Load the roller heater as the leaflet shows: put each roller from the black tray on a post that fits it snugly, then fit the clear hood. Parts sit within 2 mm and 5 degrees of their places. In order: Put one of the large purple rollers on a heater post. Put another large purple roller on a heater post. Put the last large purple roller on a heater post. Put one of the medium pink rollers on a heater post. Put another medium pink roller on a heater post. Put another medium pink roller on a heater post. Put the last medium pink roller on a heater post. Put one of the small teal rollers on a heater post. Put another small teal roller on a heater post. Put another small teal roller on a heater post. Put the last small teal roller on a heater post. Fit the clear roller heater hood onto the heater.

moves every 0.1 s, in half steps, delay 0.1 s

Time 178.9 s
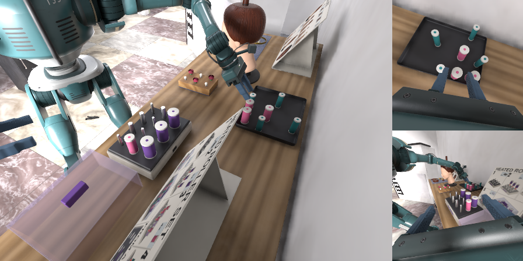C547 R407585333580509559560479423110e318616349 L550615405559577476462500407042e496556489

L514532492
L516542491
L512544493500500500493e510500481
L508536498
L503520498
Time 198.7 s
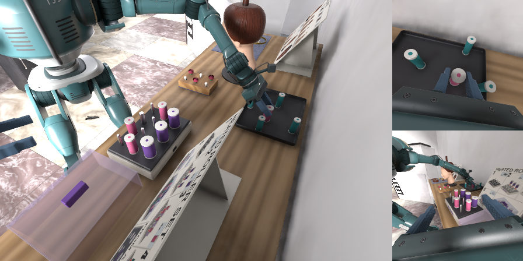C547 R407585333580509559560479423110e318616349 L570626394563570466453500412034e500560473

hold
hold
L500496500
L500478500500500500492
L499452498
L495424499
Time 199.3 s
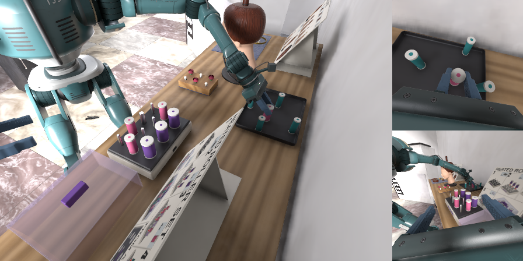C547 R407585333580509559560479423110e318616349 L570624394563570466453500412028e500559474

L487404498500502500500
L466400492500512500500
L445412488500522500500
L428434486500532500500
L415458484500536500500
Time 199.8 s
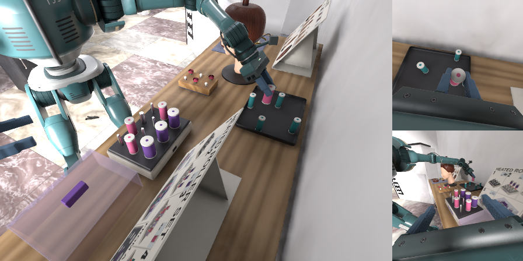C547 R407585333580509559560479423110e318616349 L563601393560570461446500416028e498554482

L411480482500538500500
L411492482501538502500
L415500484501538502500
L418502485498538501500
L420502486498538501500
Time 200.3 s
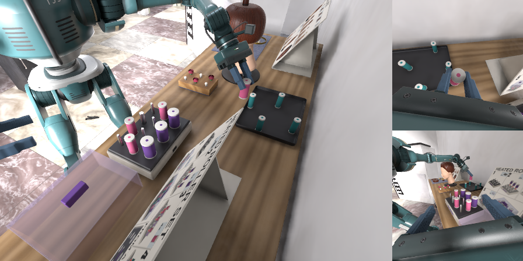C547 R407585333580509559560479423110e318616349 L540594388544570444420501439028e494554492

L421500487500538500500
L423500486501538502500
L424500488501538502500
L426500487500538500500
L424500488500536500500
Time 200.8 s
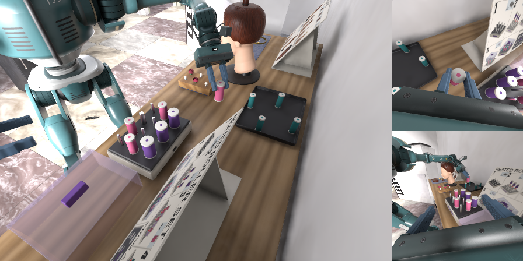C547 R407585333580509559560479423110e318616349 L518595385521570432404501471028e492554496

L422500489500536500500
L423500491500538500500
L422500489501538502500
L421500490501538502500
L419500491500538500500
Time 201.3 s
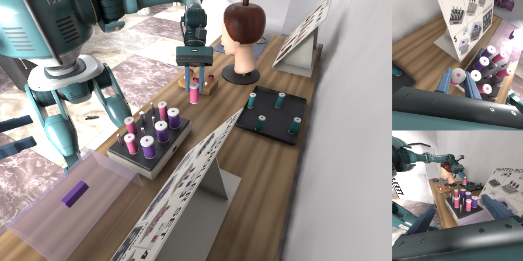C547 R407585333580509559560479423110e318616349 L497594382497570429400501506028e492554496

L414500491498536501500
L412500491500536500500
Re500500500 L406502489500538500500e514494469
L397504490501538502500
L397504490500534500500
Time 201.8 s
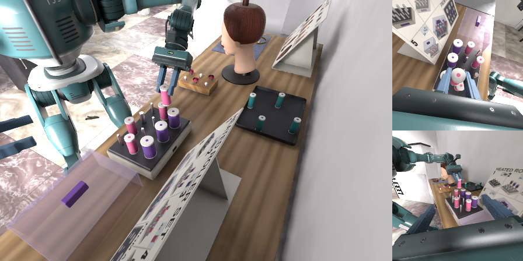C547 R407585333580509559560479423110e318616349 L473595379472571435408501540028e495554490

L415510493500522500500
L441508494498510501500
L468504497
hold
hold
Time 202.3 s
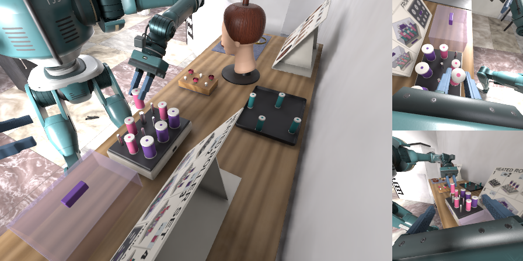C547 R407585333580509559560479423110e318616349 L454597377461570440417501555028e498553482

hold
L502512499
L501524497
L499526498
L500522500502500499500
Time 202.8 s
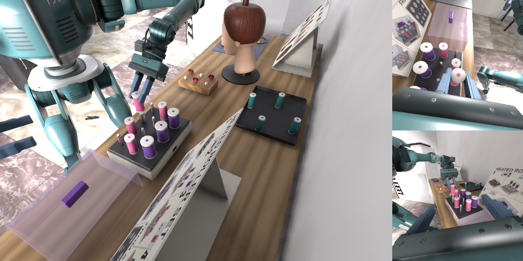C547 R407585333580509559560479423110e318616349 L454600377461570440417501555028e498554481

L500518500
L500516500
hold
hold
hold
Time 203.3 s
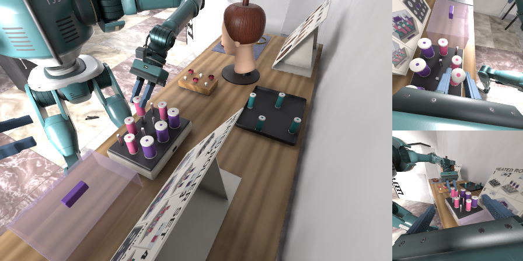C547 R407585333580509559560479423110e318616349 L454604377462571441417501555028e499555480

L500514500
L500530500
L500540500
L500542500
L501534502
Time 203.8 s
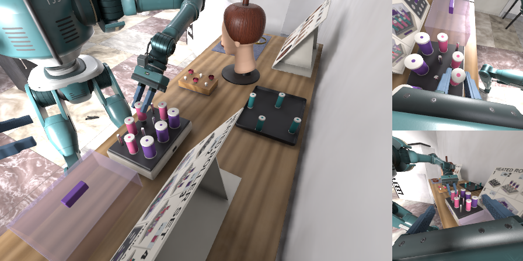C547 R407585333580509559560479423110e318616349 L454610377461571441417501555028e499556480

L501522502500500500513
L500510500
hold
L500500500
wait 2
L503472505
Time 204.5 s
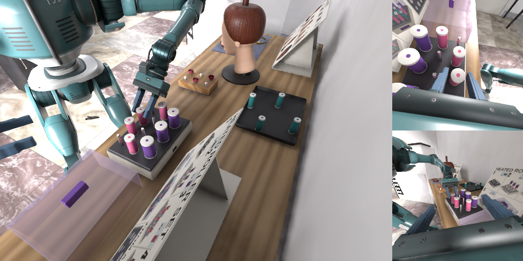C547 R407585333580509559560479423110e318616349 L454615377461571441417501555041e499557479

L514446513500498500493
L541444520500494500500
L569460525500486500500
L581478525501476502500
L576492524501468502500
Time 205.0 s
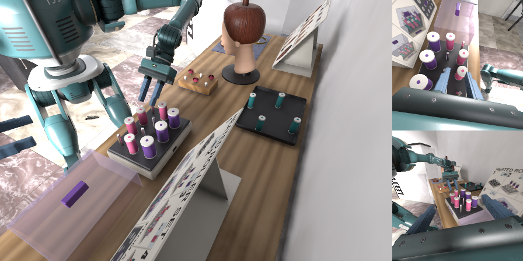C547 R407585333580509559560479423110e318616349 L463604381465571439414501550034e496555488

L572500521501464502500
L569502520500464500500
L566502520502464499500
L562502520503464501500
L559502519500464500500e483504523
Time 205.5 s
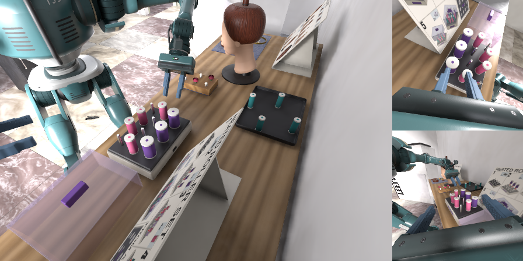C547 R407585333580509559560479423110e318616349 L482603387485571431402500521034e489554500

Re501502497 L558502517500462500500e486506520
L558500517502462499500e487504514
L557500518502464499500e490500510
L557502518501464502500e491500508
L557502518501464502500e492502507
